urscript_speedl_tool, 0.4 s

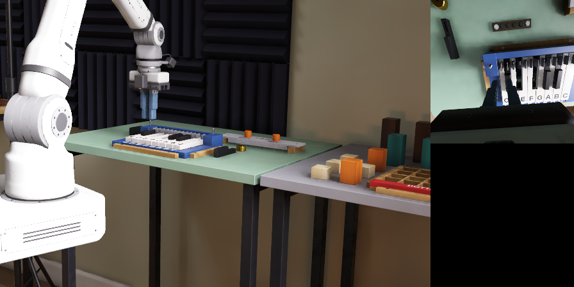R -181 258 1793, 0 100 -1, 82 0 -57, 17. Base. Camera 1119, 0 18 98, 100 -3 0

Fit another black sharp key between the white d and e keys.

speedl(in_tool([0.123, -0.163, -0.013, 0.00, 0.00, 0.00]), a=5)
rq_move(216)
set_base([0.000, 0.000, 0.000])
